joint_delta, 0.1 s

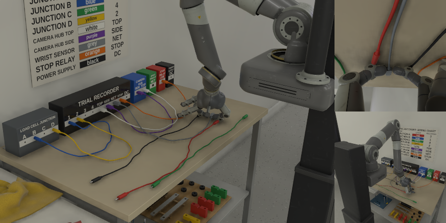R joints -8 62 -16 132 37 -34 -34, 426 -177 7, 22 -45 -86, 94 34 7, 15, tips 0 -21 157, 30 125 156, 0 17 160, -30 125 157. Torso joints 945. Base. Camera -388 1323 761, 52 -76 -40, -82 -58 3

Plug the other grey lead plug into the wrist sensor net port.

R497503499498502502498493t500503500i500499500m500495500r500500500 B500500500
